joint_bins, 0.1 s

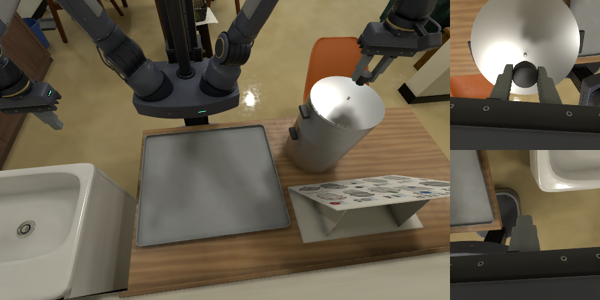R joints -40 7 -48 94 -15 79 -5, 398 -319 290, 0 0 -100, 0 -100 0, 0. L joints 16 12 -13 60 -15 98 137, 393 496 375, 0 0 -100, -19 -98 0, 32. Torso joints 519. Base. Camera 784 89 735, -50 6 -86, 11 99 1

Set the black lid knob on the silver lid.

128 128 128 128 128 128 128 0 128 128 128 131 128 126 129 58 128 128 128 128
